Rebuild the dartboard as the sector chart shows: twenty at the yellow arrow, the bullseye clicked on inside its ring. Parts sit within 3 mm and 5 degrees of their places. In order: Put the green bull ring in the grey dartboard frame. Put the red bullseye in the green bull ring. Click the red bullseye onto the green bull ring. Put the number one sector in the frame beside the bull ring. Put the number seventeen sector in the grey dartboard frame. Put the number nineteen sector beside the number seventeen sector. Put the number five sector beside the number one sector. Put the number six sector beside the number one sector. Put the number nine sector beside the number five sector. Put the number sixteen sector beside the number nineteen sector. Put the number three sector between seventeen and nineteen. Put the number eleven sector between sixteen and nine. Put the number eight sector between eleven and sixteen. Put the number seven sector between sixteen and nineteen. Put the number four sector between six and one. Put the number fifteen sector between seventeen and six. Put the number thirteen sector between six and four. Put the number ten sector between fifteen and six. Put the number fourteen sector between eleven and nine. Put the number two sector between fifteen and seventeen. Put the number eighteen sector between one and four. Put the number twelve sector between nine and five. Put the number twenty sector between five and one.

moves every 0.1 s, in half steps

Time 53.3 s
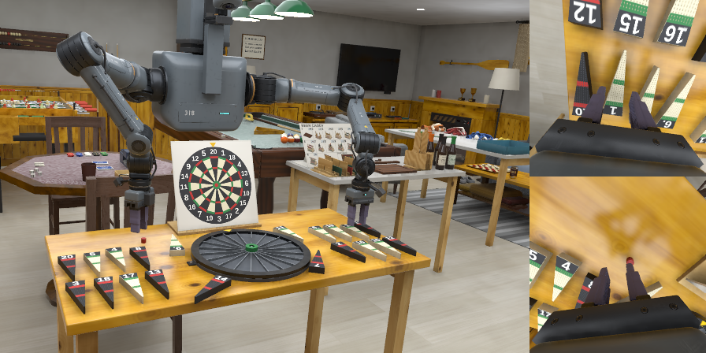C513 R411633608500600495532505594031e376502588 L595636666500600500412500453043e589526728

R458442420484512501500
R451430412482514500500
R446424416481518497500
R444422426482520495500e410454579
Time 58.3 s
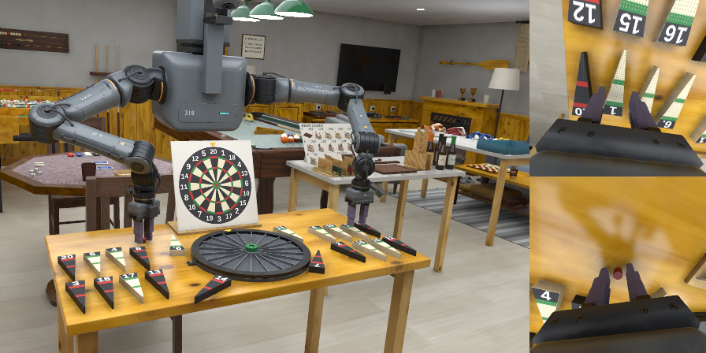C513 R414645616499600500554500584026e346553605 L595636666500600500412500453043e589526727

hold
hold
hold
R500498500
R500490500
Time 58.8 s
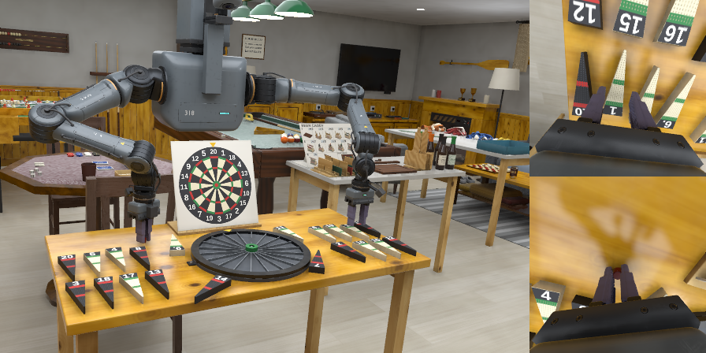C513 R414644616499600500554500584015e346553605 L595636666500600500412500453043e589526727

R501480498
R503468499e499480488
R507460499500498500500e509474482
R520466497500496500500e524480474
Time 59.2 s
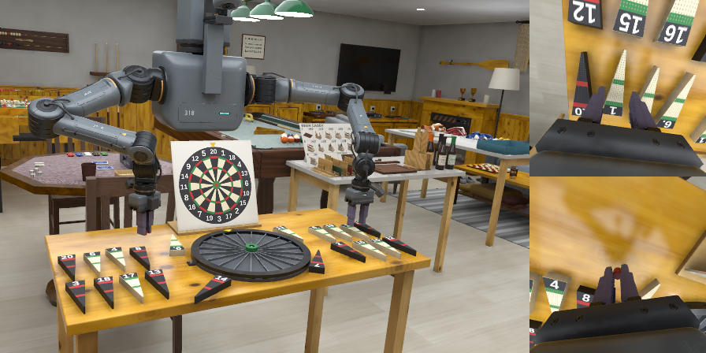C513 R415637616500600500553500585015e346549602 L595636666500600500412500453043e589526728

R539476493500494500500e545488465
R561488491500490500500e568494454
R578496488500486500500e589492449
R589500485500484500500e603482447
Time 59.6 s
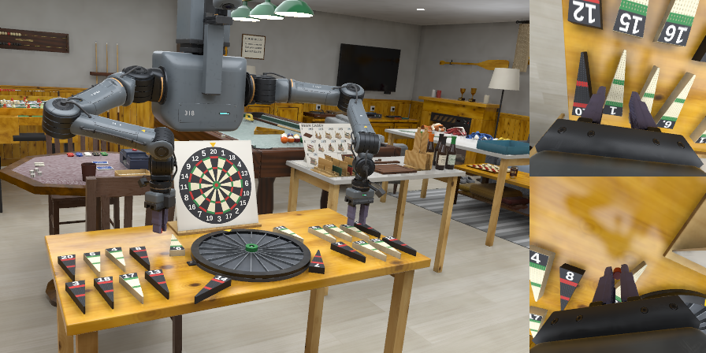C513 R429635614500600500546500589015e361547593 L595636666500600500412500453043e589527728

R594500483500484500500e609468450
R594500483502484501500e613460459
R595498486500484500500e613452468
R596498484500484500500e608456479
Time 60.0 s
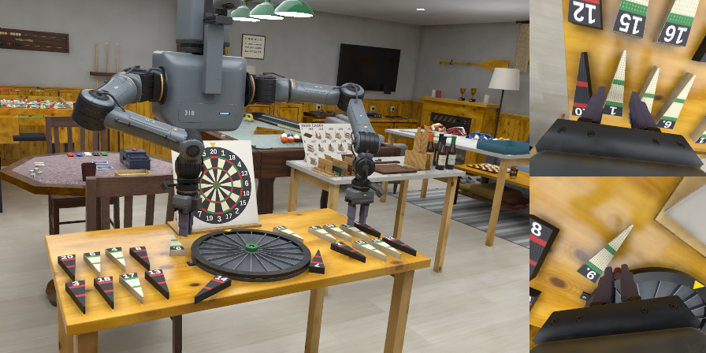C513 R451635610499600500534501594015e386539584 L595636666500600500412500453043e589527727

R594500483500484500500e594480492
R594500483501484498500e587494502
R595500486501484498500
R596500484498484499500
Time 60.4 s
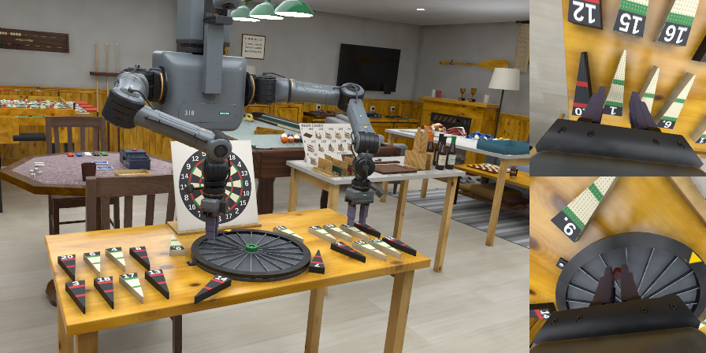C513 R471635607500600500522500597015e407536584 L595636666500600500412500453043e589526727

R595500486498484499500
R593500485500484500500
R590500483500484500500
R581500487500486500500
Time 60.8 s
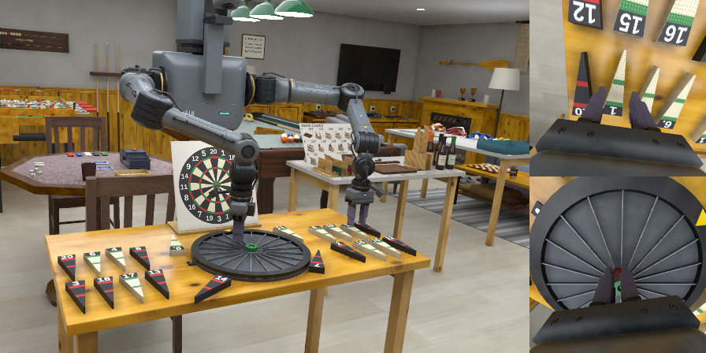C513 R492635604499600500510500599015e425537589 L595636666500600500412500453043e589526727

R565498491498488499500
R545498492499492497500
R526500493501496498500e524492510
R511500497500498500500e515494506
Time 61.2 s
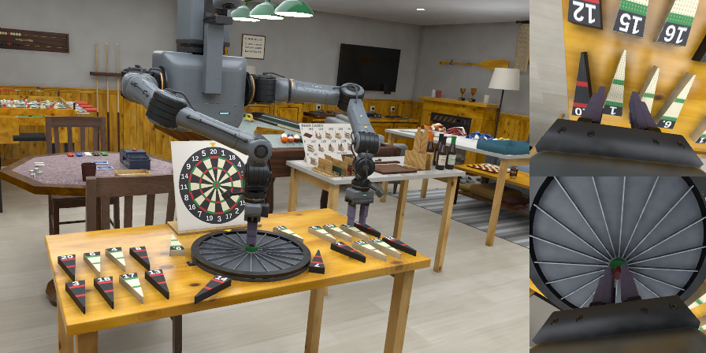C513 R501635602500600500505500600015e434536593 L595636666500600500412500453043e589526727

R504500500
hold
hold
hold
R499502502
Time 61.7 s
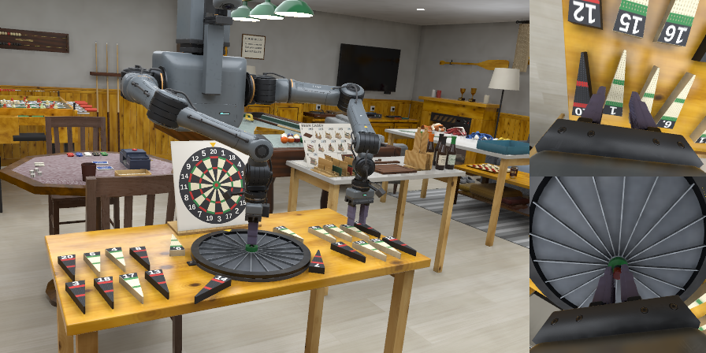C513 R501635602500600500505500600015e435536594 L595636666500600500412500453043e589527728

R499506502
R500506500
R500506500
R500506500
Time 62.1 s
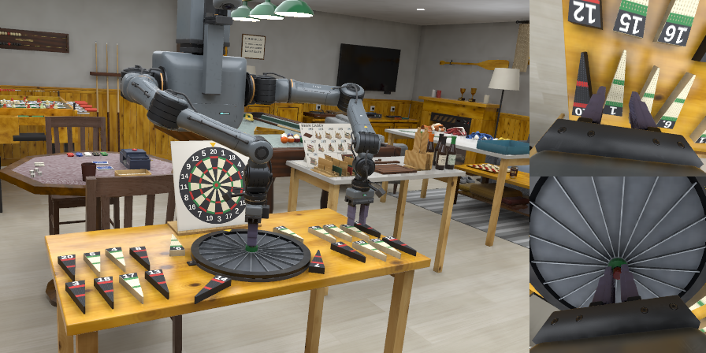C513 R501637602500600500505500600015e435537594 L595636666500600500412500453043e589527728

R500508500
R500508500
hold
hold
hold
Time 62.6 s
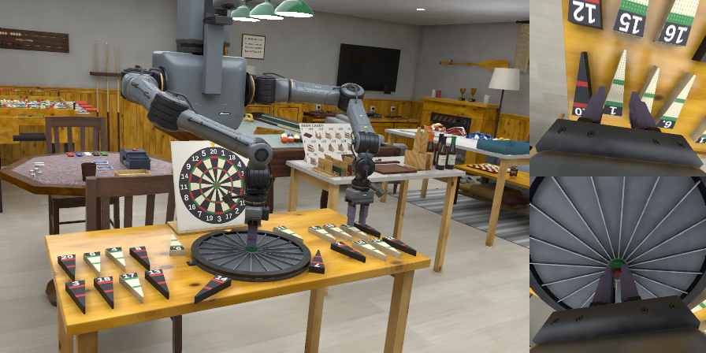C513 R501638602499600500505500600015e435537594 L595636666500600500412500453043e589527728

R502500501500500500510
R502500501500500500508
hold
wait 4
R500500500
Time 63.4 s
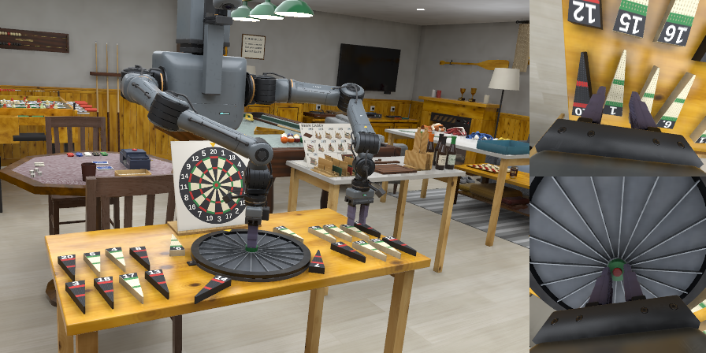C513 R501638603500600500505500600023e435537594 L595636666500600500412500453043e589527728

hold
R498496499
R500492500
R500490500
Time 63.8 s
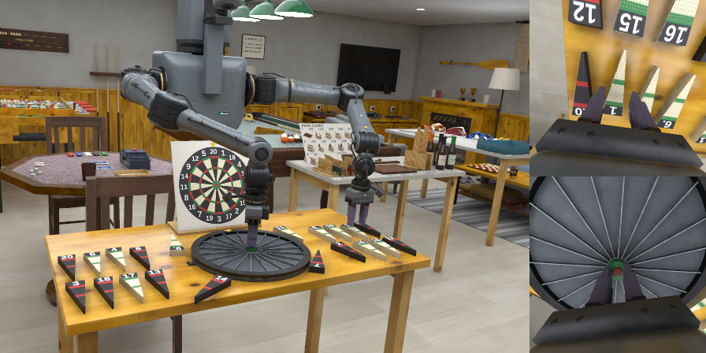C513 R501637603500600500505500600023e435537594 L595636666500600500412500453043e589527728

R500492500
hold
hold
R500500500500500500477
hold
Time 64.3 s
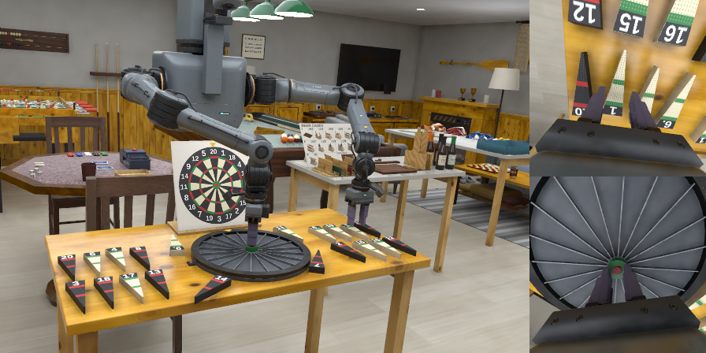C513 R501636603500600500505500600023e435536594 L595636666500600500412500453043e589527728

hold
hold
hold
hold
hold
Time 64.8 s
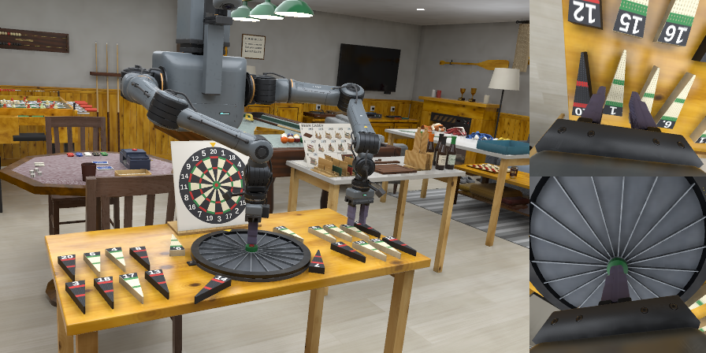C513 R501636603500600500505500600000e435536594 L595636666500600500412500453043e589527728

R500504500
R500508500
R500512500
R500512500
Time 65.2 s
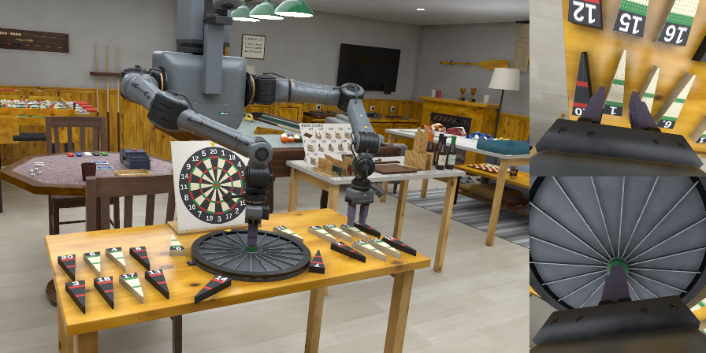C513 R501637602500600500505500600000e435537594 L595636666500600500412500453043e589527728

R500514500
R499518502
R499520502
R499522502
R499524502
R499526502
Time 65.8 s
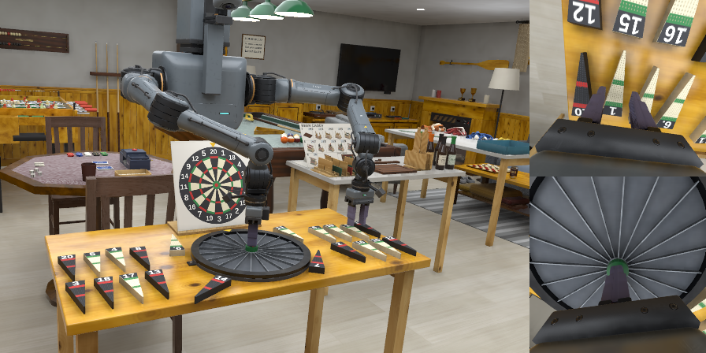C513 R501637602499600500505500600000e435538594 L595636666500600500412500453043e589527727

hold
hold
R499516502
R499508502
R500500500
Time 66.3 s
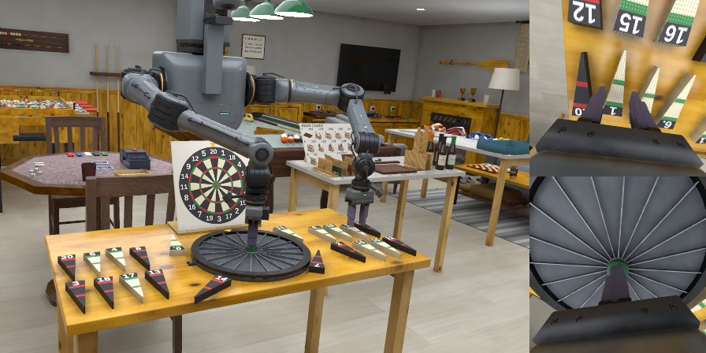C513 R501637602499600500505500600000e435538594 L595636666500600500412500453043e589527728

R500494500499500497523
hold
R498496499500500500500
hold
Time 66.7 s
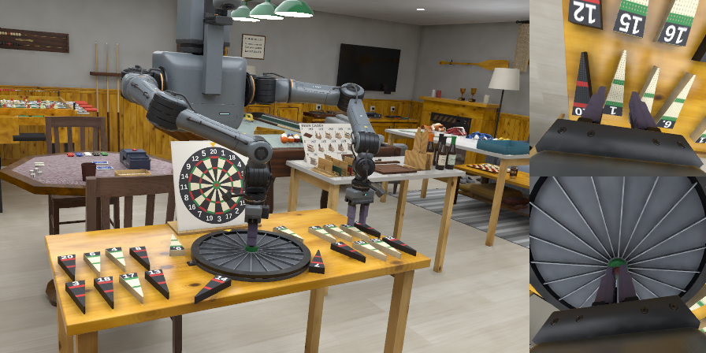C513 R501636602500600500505500600018e434537594 L595636666500600500412500453043e589527728

R500500500
hold
L500502500
R500504500 L500504500
R500506500 L502508501
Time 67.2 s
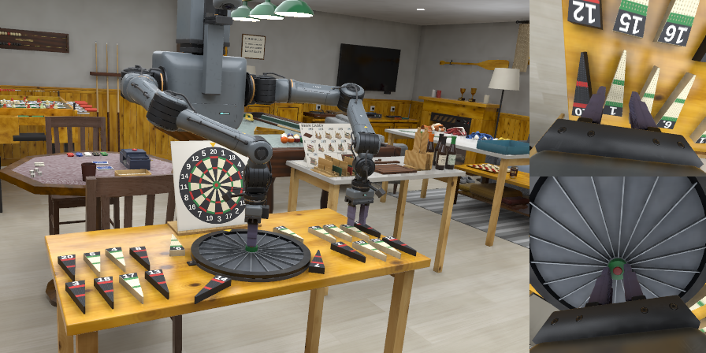C513 R501637602500600500505500600023e435537594 L595636666500600500412500453043e589527727

R500508500 L502516501498502499500
R500506500 L501524503
R500504500 L499526502
L500524500
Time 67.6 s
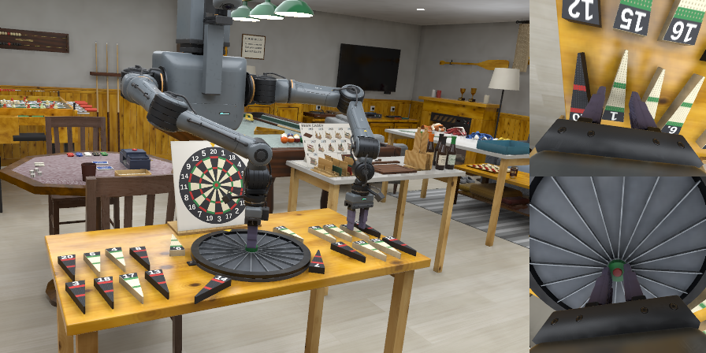C513 R501638603500600500505500600023e435538594 L595641666500600500411500454043e589528726

L502518501
L502512501
L500506500
hold
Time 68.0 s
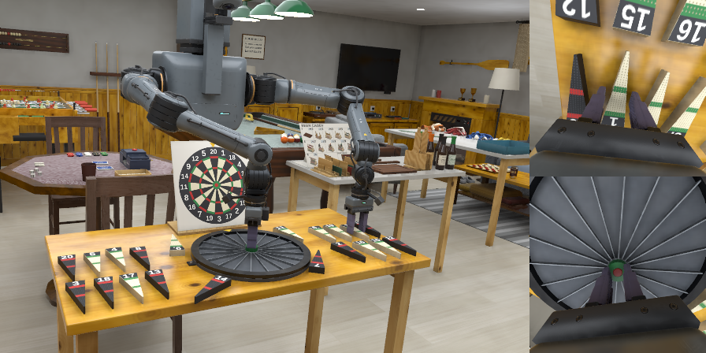C513 R501638602500600500505500600023e435538594 L595643666500600500411500454043e589529725

hold
R499500502500500500490 L500500500500500500484
hold
hold
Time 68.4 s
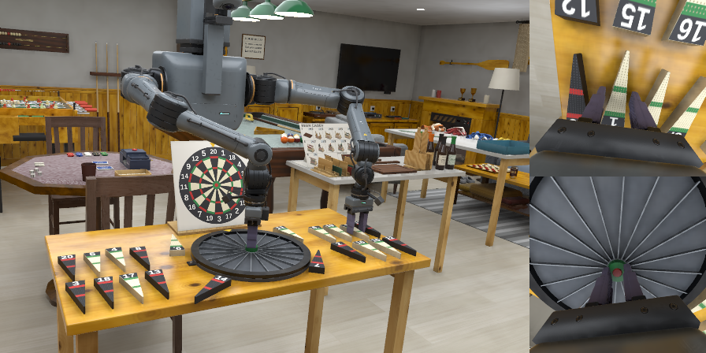C513 R501638603500600500505500600018e435538594 L595644666500600500411500454043e589529725

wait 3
R500500500500500500496
L500500500500500500496
R502496501
R502494501
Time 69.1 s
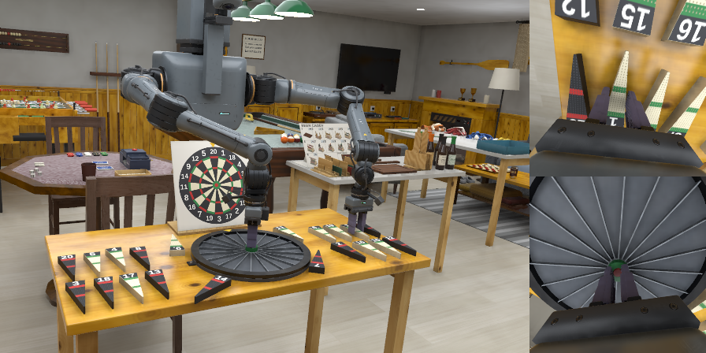C513 R501638602500600500505500600016e435538594 L595643666500600500411500454030e589529725

R502492501
R498496499
hold
hold
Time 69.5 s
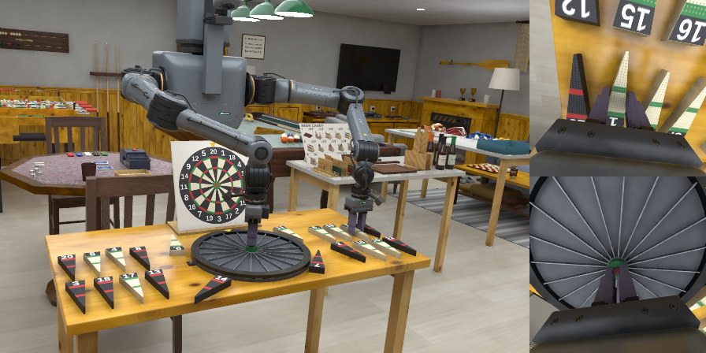C513 R501636603500600500505500600012e435537594 L595643666500600500411500454030e589529725

hold
R500494500 L500488500
R497488496500502500532 L500474500
R487482486500506500500 L498460499
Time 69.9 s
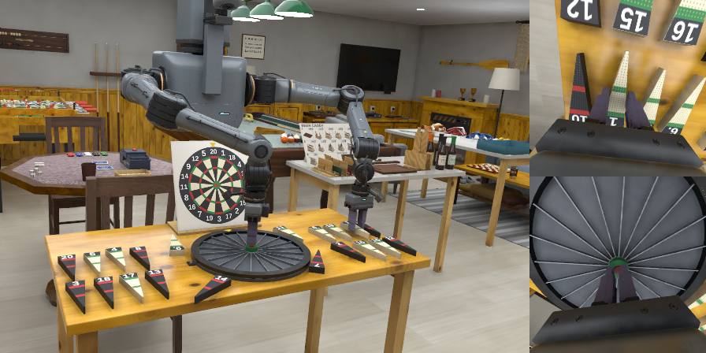C513 R500635602500600500506500600012e434537593 L595640666500600499411500454030e589529727

R471480474500510500500 L491454495
R450482454500518500500 L471458490500502500500
R432486436500526500500 L450470483502506501500
R416494423500532500500 L422486471504508502500
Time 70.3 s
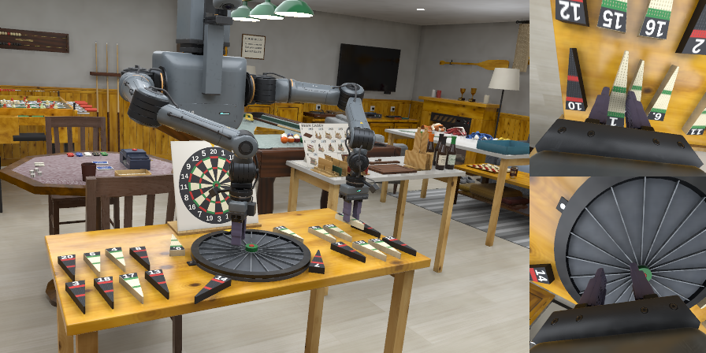C513 R488631590500600500522500598044e423535588 L587632663500600500410500456030e589526728

R409498415500536500500e409492476 L400496462504510502500
R405500413500538500500e415492481 L384500458503510499500
R406500411500538500500e414492487 L378500457503510499500
R403502412500536500500e420496493 L376500457504512502500e489502404
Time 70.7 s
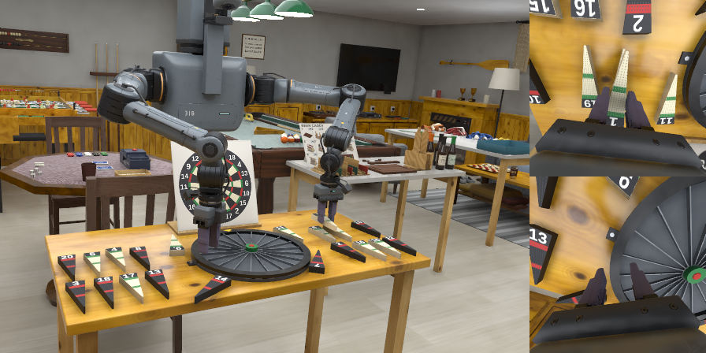C513 R467631571500600500549500587044e403533584 L562632654500600502407501463030e588527714

R403500412500536500500e428496497 L374500456504512502500e477504396
R406500411500536500500e436496501 L375500454502512501500e470506392
R404502410500536500500e445500501 L376502457502512501500e456512392
R405508413500538500500e455502504 L376500457504512502500e448512390
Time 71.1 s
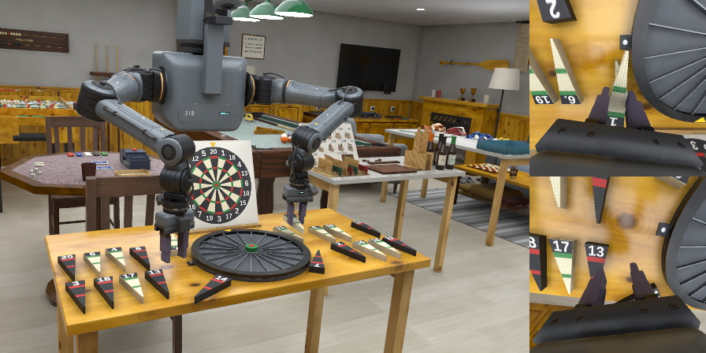C513 R446632551500600500571500570044e389533583 L534632644500600504404501472030e581528690

R409512415500536500500 L376500457504510502500e438514394
R419516425500530500500 L376500457504510502500e429512398
R434518439500526500500 L381500457502512501500
R456514459499518502500 L396500462501510503500
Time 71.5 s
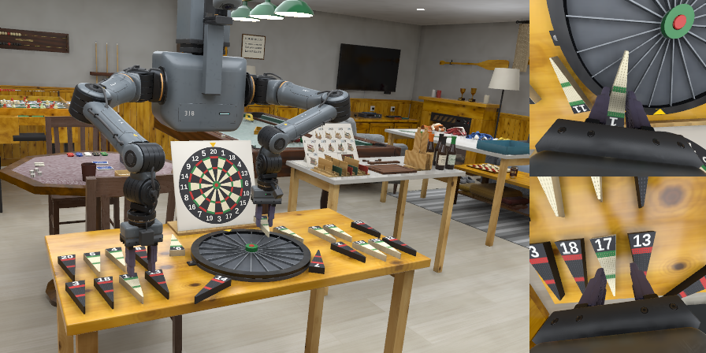C513 R430635536500600501585500552044e384535584 L507632634500600506402501481030e565531667

R474508476497510501500 L414502470501508503500
R490504488 L443502480502506501500
R496502495500502500500 L463500488
L485500494
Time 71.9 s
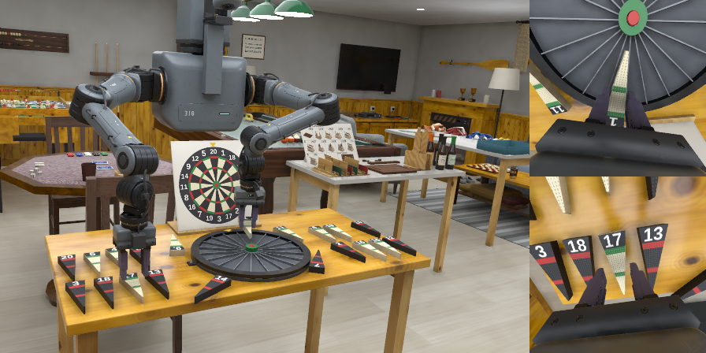C513 R428636533500600500587500550044e384536584 L496632630499600507401500484030e555533658

L496500498
hold
hold
R500502500 L501512498
R500504500 L504524497498500499500
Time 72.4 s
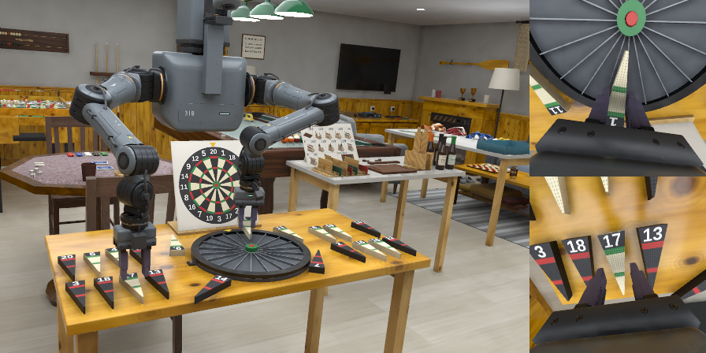C513 R428636533500600500587500550044e384536584 L496633629499600507401500484030e554534657

R499508502 L502528496
R502510501 L501524494
R500514500 L502516487
R500518500 L504508484
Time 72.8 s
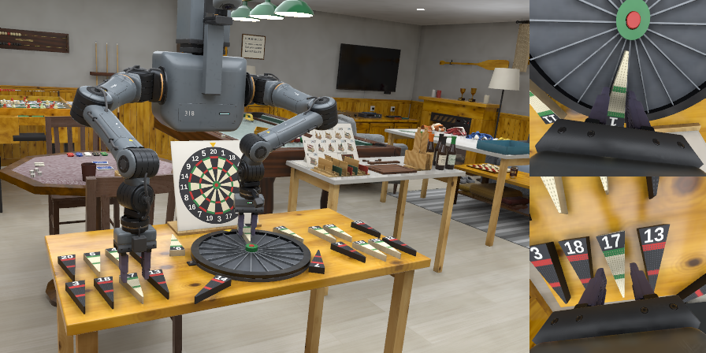C513 R428638534500600500587500550044e385537584 L496638628499600506401500484030e553537657

R500518500 L503502486
R500518500 L501502489
R500516500 L501502494498500499500
R500512500 L500504500496500498500
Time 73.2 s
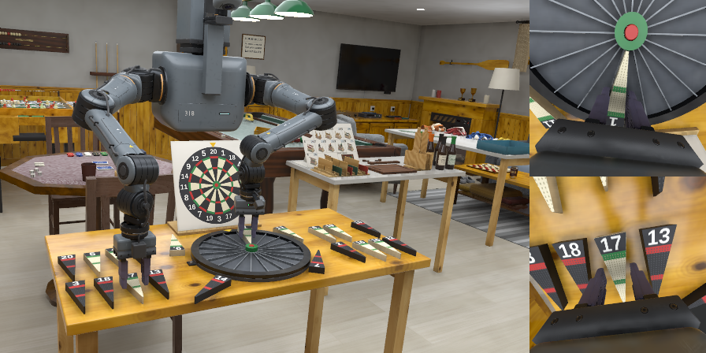C513 R428642534500600500587500550044e386539584 L497639625500600506401501484030e552537656

R500508500 L501508503492500498500
R500506500500500500484 L500510504487500498515
L499506502
L500502500
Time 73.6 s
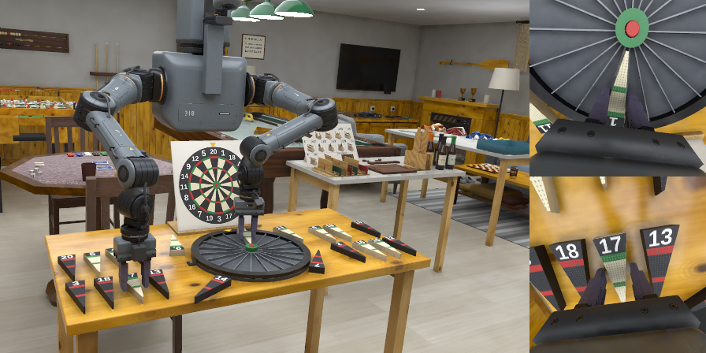C513 R428644534500600500587500550038e387540584 L497640626501600500401501484030e554538657

hold
hold
hold
R500498500500500500496 L500498500
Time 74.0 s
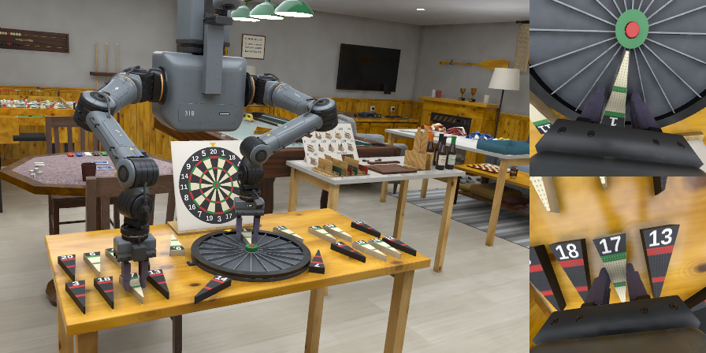C513 R428644534500600500587500550031e387540584 L497640626501600500401501484045e554538658

R500488500 L500490500
R500476500 L500482500
R502460501500498500500 L501472498500498500500
R507450504500492500500 L505464503500494500497
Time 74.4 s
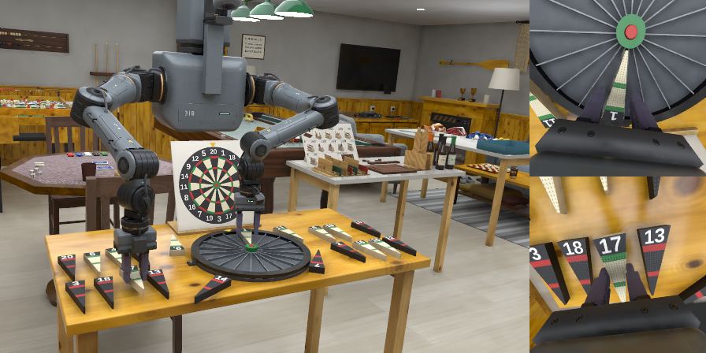C513 R428637534500600500586500551031e385537584 L497636626501600499402501482045e554536658

R520456508500478500500 L517466506500482500500
R537470519500462500500 L529478513500464500500e531486523
R558486532500442500500 L545490521500444500500e543496535
R575496538498424499500 L559496526500430500500e550502546
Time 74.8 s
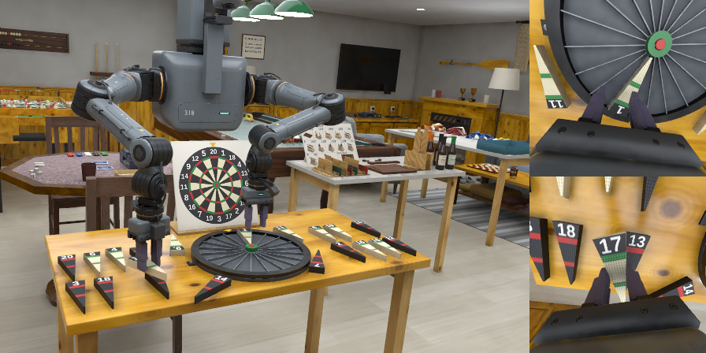C513 R438631539500600499563500578031e386533583 L505631630501600499413500451042e561533663

R584500546498412499500e543482495 L568500530500420500500e554498552
R591498547498406499500e554480496 L570500529499414502500e549482552
R591500547497404501500e559484499 L572500530499412502500e549484559
R592500548497404501500e566484503 L572500530500410500500
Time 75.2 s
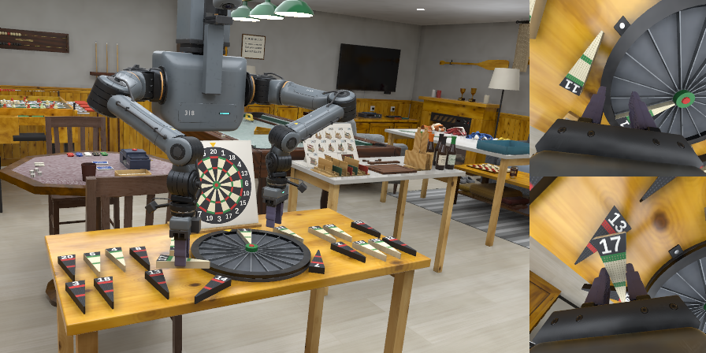C513 R457632549501600498495502600031e397529583 L521631636500600499461499408042e572531675

R590500548497404501500e571484503 L571502532502410501500
R591500547496406500500e570482509 L572500530500412500500
R590502548496406500500 L574500531500412500500
R591498547496404500500 L572500530500412500500
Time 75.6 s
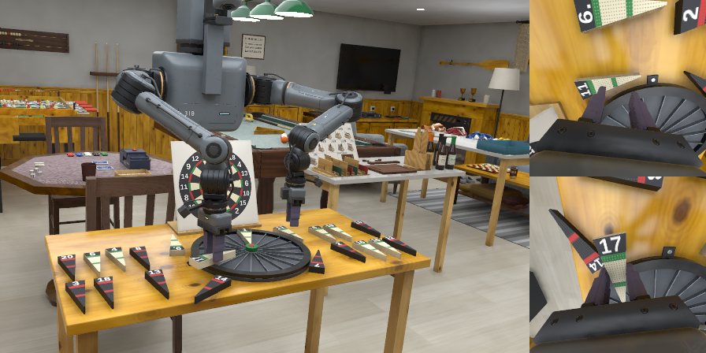C513 R477632560503600497430504571031e413525585 L537631643500600499528499404042e581532691

R592498548496404503500 L572500530500412500500
R591500547495404502500 L571500532500412500500
R590500548495404502500 L573500533500412500500e521494569
R588500547495406502500e581498539 L572500530500412500500e518492565
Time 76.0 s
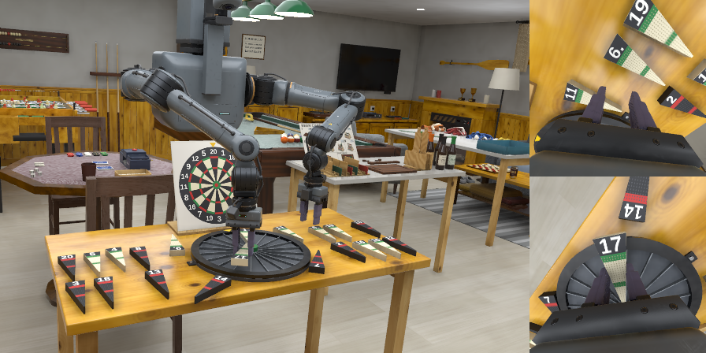C513 R497632571504600496400504505031e431523591 L552631651501600500582499443042e586533706

R592500548495406502500e577510542 L573500529500412500500e513498563
R589500546495406502500e573516546 L572504530500412500500e511500562
R577502542495418502500e563522544 L571508532500412500500e508498554
R562500532495434502500e549524536 L569512531500414500500
